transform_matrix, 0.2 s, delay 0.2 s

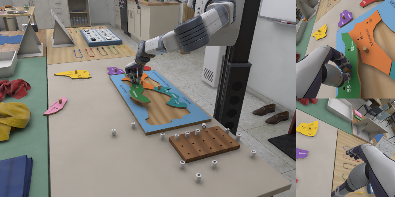R 500 -361 368, 0 0 -100, 100 0 0, 96, tips 15 -12 123, 21 106 124, 4 106 125, -13 107 122, -28 104 102. L 447 158 65, 2 1 -100, -60 80 0, 4, tips 15 -37 124, 24 -58 125, 6 -56 125, -10 -43 56, -22 -42 51. Base. Camera 410 1294 549, -2 -89 -46, -100 2 1
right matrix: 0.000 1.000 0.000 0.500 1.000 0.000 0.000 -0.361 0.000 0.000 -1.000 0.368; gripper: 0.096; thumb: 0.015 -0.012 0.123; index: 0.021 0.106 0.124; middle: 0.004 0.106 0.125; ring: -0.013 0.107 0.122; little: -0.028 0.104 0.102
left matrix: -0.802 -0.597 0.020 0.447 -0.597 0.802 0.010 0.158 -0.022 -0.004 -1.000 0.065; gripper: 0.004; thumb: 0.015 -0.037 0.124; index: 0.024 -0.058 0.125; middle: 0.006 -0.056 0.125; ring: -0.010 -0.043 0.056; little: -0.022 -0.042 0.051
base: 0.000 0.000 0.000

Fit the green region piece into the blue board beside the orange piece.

left matrix: -0.801 -0.598 0.018 0.448 -0.598 0.801 0.011 0.159 -0.021 -0.002 -1.000 0.051; gripper: 0.000; thumb: 0.015 -0.051 0.119; index: 0.022 -0.050 0.122; middle: 0.006 -0.051 0.123; little: -0.022 -0.042 0.050
